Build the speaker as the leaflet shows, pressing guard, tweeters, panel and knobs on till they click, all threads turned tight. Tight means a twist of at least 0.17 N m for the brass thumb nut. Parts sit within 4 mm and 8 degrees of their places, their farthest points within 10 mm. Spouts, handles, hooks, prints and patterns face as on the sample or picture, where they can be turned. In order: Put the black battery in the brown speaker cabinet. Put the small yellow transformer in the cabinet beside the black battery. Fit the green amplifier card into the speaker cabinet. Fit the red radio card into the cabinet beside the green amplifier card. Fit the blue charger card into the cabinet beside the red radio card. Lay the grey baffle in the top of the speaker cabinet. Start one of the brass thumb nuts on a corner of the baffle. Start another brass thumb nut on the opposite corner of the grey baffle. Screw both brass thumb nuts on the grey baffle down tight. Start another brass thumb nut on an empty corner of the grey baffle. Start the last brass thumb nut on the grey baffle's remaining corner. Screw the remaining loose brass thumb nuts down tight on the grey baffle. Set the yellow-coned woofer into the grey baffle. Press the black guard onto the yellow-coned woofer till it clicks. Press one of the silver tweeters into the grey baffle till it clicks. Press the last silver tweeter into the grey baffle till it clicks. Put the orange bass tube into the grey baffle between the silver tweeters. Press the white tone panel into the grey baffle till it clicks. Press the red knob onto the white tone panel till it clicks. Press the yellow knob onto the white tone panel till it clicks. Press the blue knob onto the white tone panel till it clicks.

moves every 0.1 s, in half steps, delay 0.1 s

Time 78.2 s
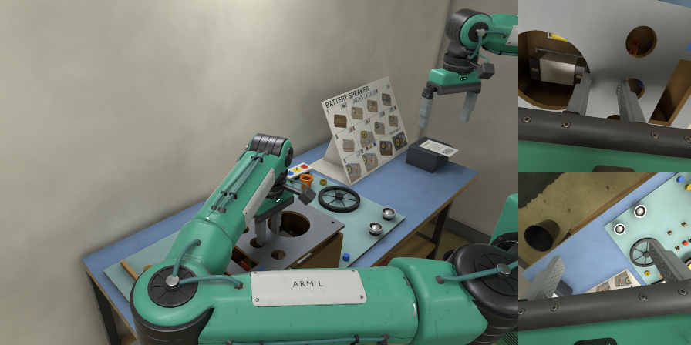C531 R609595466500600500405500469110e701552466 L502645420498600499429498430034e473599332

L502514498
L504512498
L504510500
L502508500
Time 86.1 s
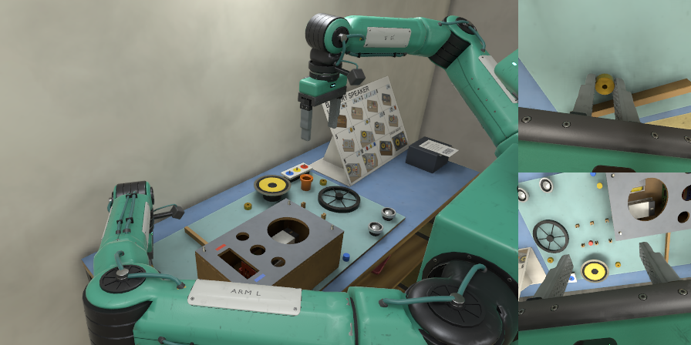C531 R532597454501600500427500432068e615554494 L429674426499600500524500403023e456604337

R460558540500526500500 L528414484500486500500
R452570546500530502500 L546412472500482500500
R450572548500530502500 L562420462500482500500
R450572548500530502500e464534502 L572430456500484500500
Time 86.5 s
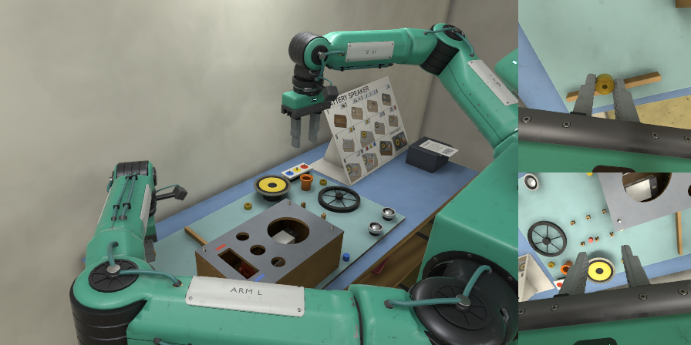C531 R522610463500600500415500447043e609560496 L436657422499600500534501406023e455596328

R450574548502530500500 L578436453500486500500
R450576548502532500500 L582444449498486498500e504478452
R452574548500530502500 L584450449498488498500e506478454
R452576550500530502500 L588454447498488498500e506484454
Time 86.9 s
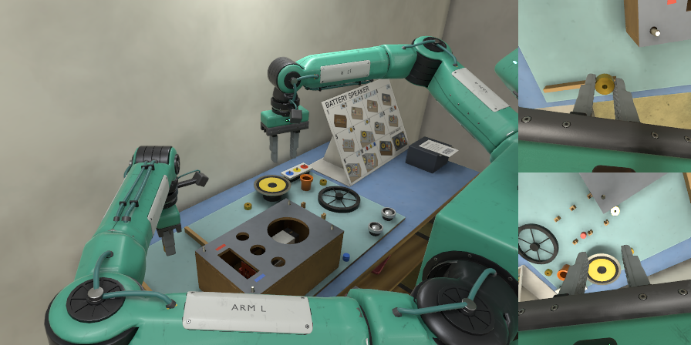C531 R511626473501600500405501467043e601568495 L451645411499600500544501410023e456591316

R452576548502530502500 L588458447500486498500e508486456
R452576544502528502500 L588464447500486498500
R454578544500528502500 L592468445500486500500
R454578544500528502500 L592472445498486500500
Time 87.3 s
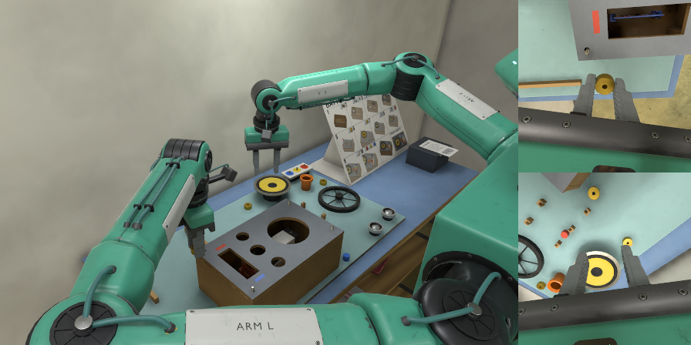C531 R500643483501600500401501488043e591578493 L469637400498600501552502415023e458588306

R458580542502526502500 L592480445498484498500
R462582536502524502500 L590490445498482498500
R468578530500520502500 L584500449500480498500e508494476
R482562518500512502500 L560512464500482498500
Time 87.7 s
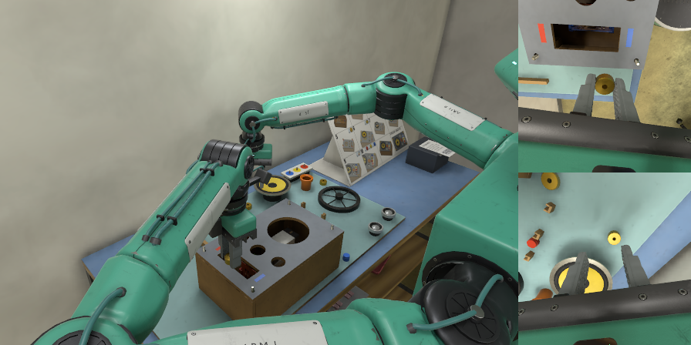C531 R491661491500600500400500507043e582590490 L488633388498600501563502422023e460587299

R496542508 L534518482500486498500
R502522502 L518514494498490500500
L506504498500496500500
L504498500500500500500
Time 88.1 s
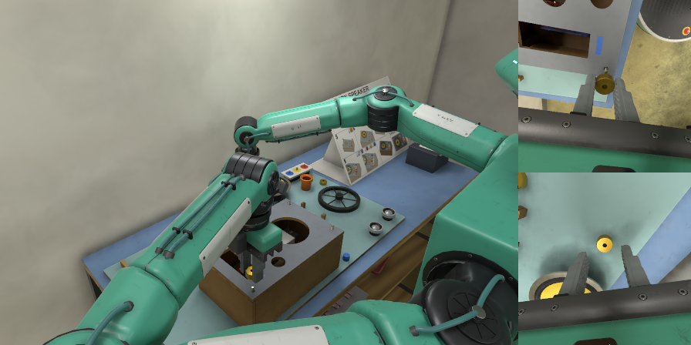C531 R489669493500600500401500510043e581594489 L494637385498600500570501428023e460588298

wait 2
L502498500
hold
R504496498 L502498498
hold
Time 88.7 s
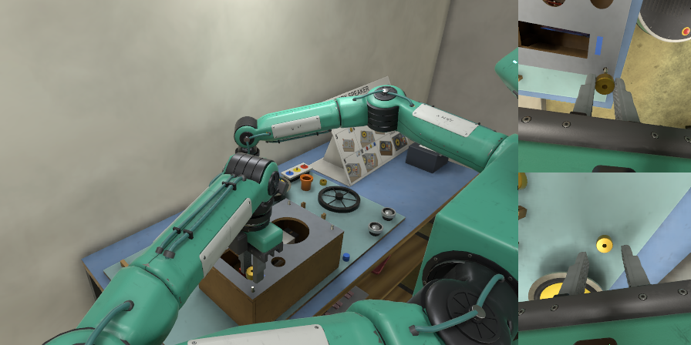C531 R489669493500600500401500510043e581594489 L494637384499600500569501428023e460588298

R504496500
hold
hold
L502506500
L504516498
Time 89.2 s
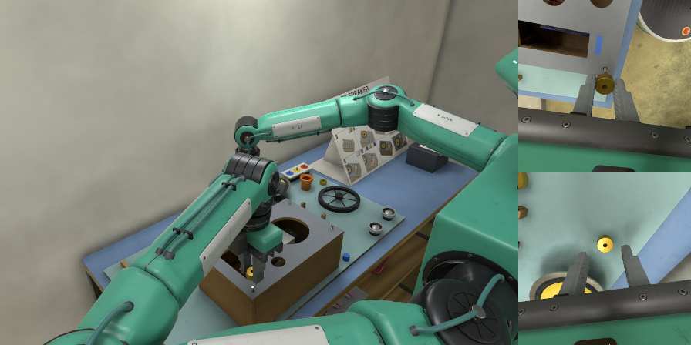C531 R489668493500600500401500510043e582594490 L494637384498600500569501428023e460588298

L504526498
L504530498
L502526500
L502518500
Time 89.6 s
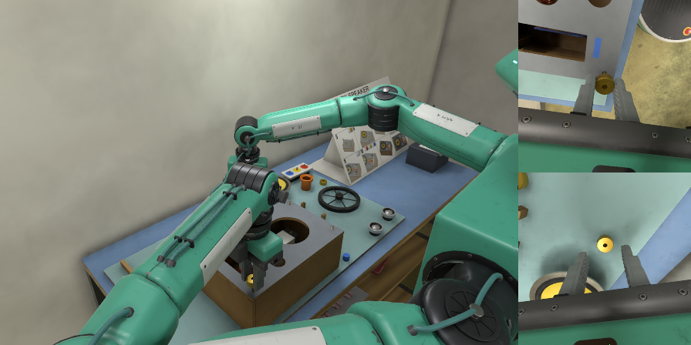C531 R489668493500600500401500510043e582594490 L494643384499600500569501428023e460591298

L504512500
L504510500
L502506500
hold
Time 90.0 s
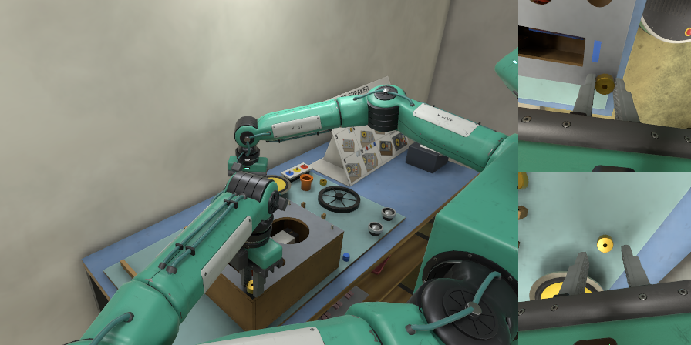C531 R489668493500600500401500510043e582594490 L494646384499600500569501428023e460592298

hold
R502516498
R500534498500500498500
R500542498
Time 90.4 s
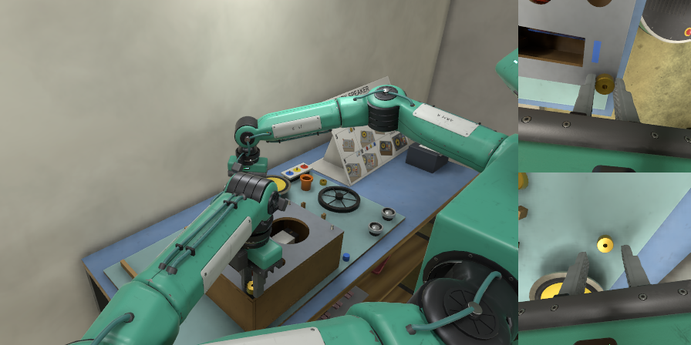C531 R490671493500600500401500510043e581596489 L494646384499600500569501428023e460592298

R502538500
R504522502
R502510500
hold
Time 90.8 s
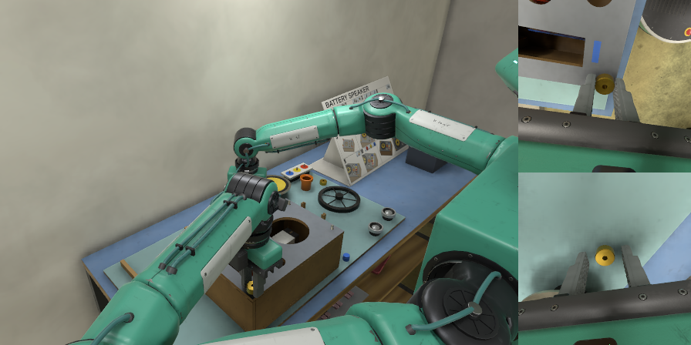C531 R489678493501600500401501510043e580599489 L494646384499600500569501428023e460592298

hold
R504496500500500500460
R504496500500500500460
R502498500500500500466
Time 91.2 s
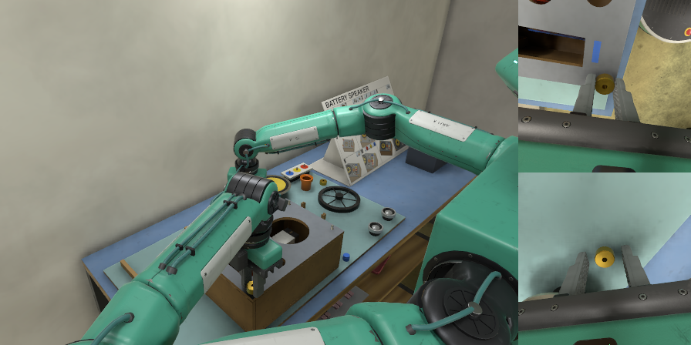C531 R489678493501600500401501510025e580599489 L494646384499600500569501428023e460592298

hold
R502496500
R502482500
R504466498
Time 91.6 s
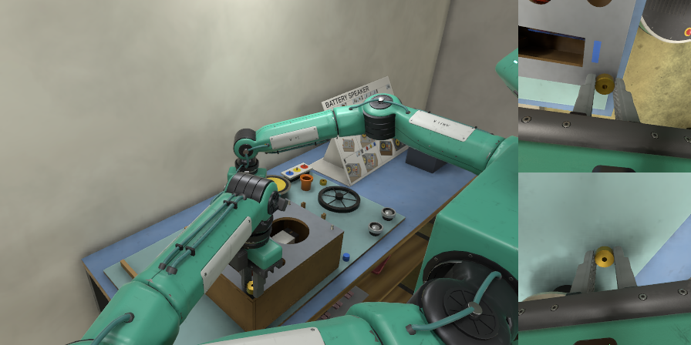C531 R489677493501600500401501510023e580599488 L494646384499600500569501428023e460592298

R506448494500498502500e506468502
R512436488500494502500e508456504
R524428472500484500500e524456512
R538426454500474500500e532452518
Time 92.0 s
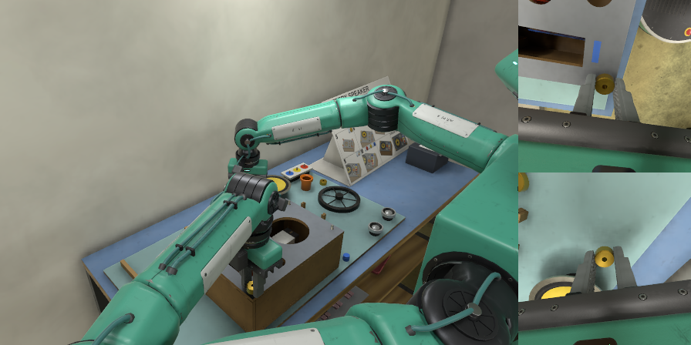C531 R491666491500600500400500507023e583590490 L494646384499600500569501428023e460592298

R548432444498468500500e538450518
R552434438498466498500e536454514
R552440436500466498500
R552442434500464500500
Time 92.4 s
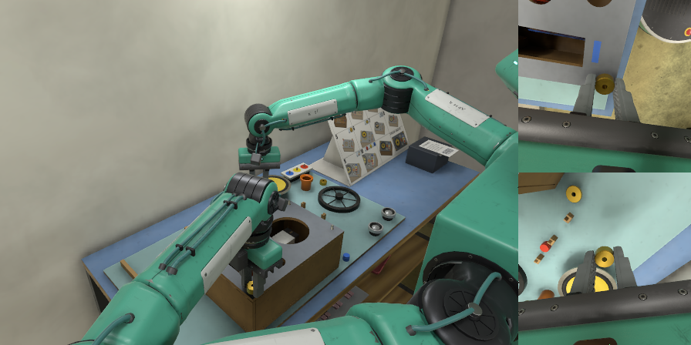C531 R500652479500600500401500484023e592579494 L494646384499600500569501428023e460592298

R552448434498464500500
R552452434498464498500
R552456436500464498500
R548464440500466498500e520474502
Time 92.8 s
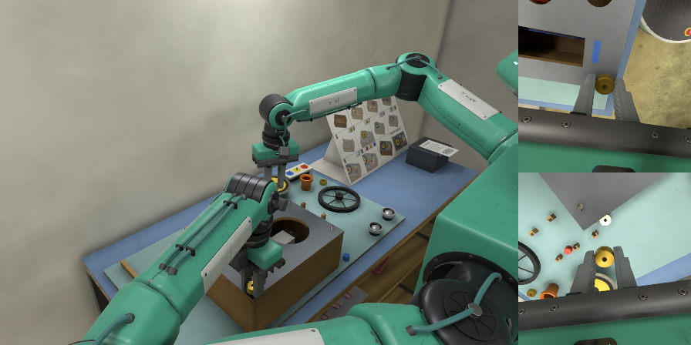C531 R511641465500600500409500458023e599572496 L494646384499600500569501428023e460592298

R538480454498476500500
R526492468498484500500
R512500486
hold
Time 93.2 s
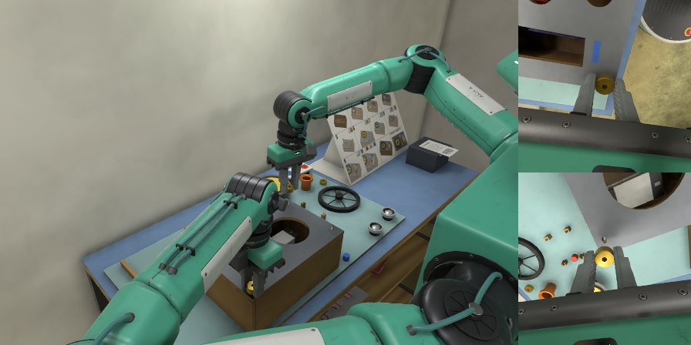C531 R518638456500600500417500444023e601570496 L494646384499600500569501428023e460592298

hold
hold
R502506500
R502516500
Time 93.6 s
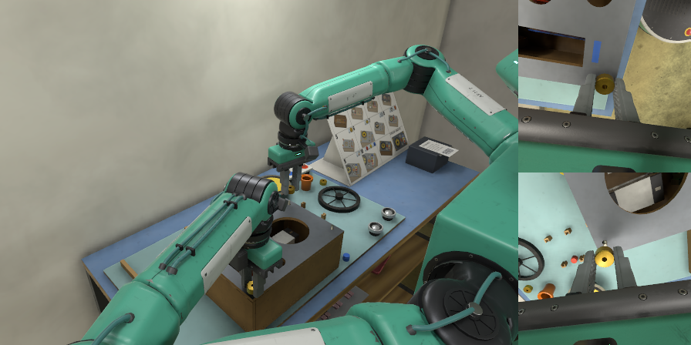C531 R518638456500600500417500444023e601570496 L494646384499600500569501428023e460592298

R502526500
R502530500
R502526500
R502520500
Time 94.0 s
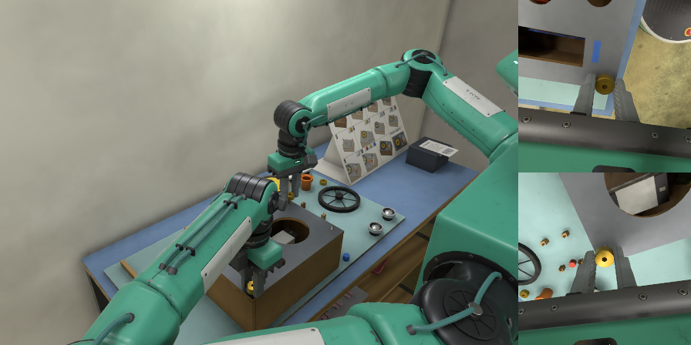C531 R518644456500600500417500444023e600573497 L494646384499600500569501428023e460592298

R502514500
R502512500
hold
hold
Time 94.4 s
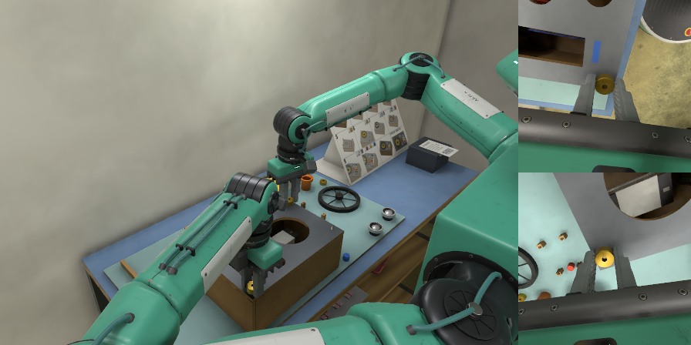C531 R518647456500600500417500444023e600575497 L494646384499600500569501428023e460592298

R504500500500520500500 L502502500500528502500
R504500500500544502500e500490496 L502502500500558502500
R502500500500564500500 L502502500500582502500e500500506
R502500500500578500500 L502502500500598502500
